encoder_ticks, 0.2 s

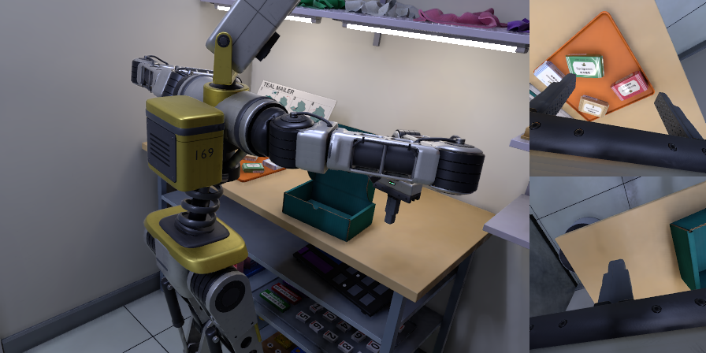R joints 94 62 -104 116 -93 80 -127, 390 -262 132, 0 0 -100, 0 100 0, 0. L joints 63 88 -70 113 -99 80 -106, 371 427 142, 11 5 -99, -74 67 -5, 110. Torso joints 452. Base. Camera -516 -812 660, 59 70 -40, 78 -62 8
3120,2759,864,3367,990,2957,607,0,2770,3048,1253,3332,923,2957,843,110,452,0,0,2048

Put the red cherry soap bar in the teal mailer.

3120,2759,865,3367,990,2957,607,0,2771,3042,1258,3296,927,2992,836,110,452,0,0,2048
